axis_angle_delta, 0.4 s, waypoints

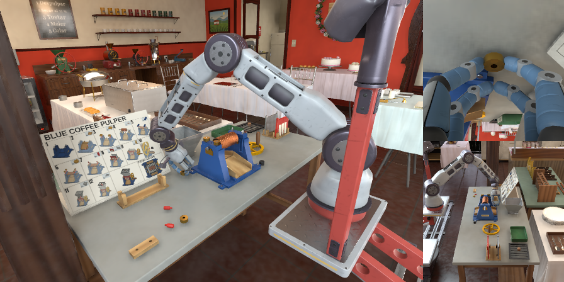R 889 116 24, 8 -46 -88, 99 17 0, 21, tips 18 -17 147, 18 20 146, -18 8 143, -18 -8 143. Base. Camera 107 699 550, 67 -64 -38, -70 -71 -3

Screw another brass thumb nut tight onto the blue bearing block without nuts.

position: 0.0 -0.1 6.2; rotation: 0.32 0.14 0.94 6.4; gripper: 0.7; thumb: 0.0 0.5 -0.1; index: 0.0 -0.8 -0.2; middle: 0.0 0.4 0.1; ring: 0.0 -0.4 0.2
base: 0.0 0.0 0.0
